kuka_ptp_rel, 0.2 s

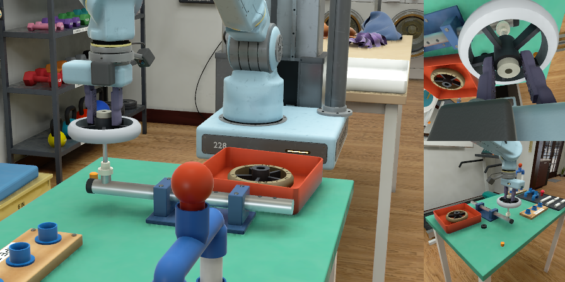R joints 2 48 -12 66 -13 79 -36, 690 -90 937, 0 0 -100, -1 -100 0, 31. Torso joints 462. Camera 1704 361 1198, -93 -26 -26, -27 96 1

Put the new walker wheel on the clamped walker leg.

PTP_REL {A1 -0.08, A2 -0.01, A3 0.05, A4 0.49, A5 0.22, A6 -0.62, A7 0.26}
GRIP(0.1)
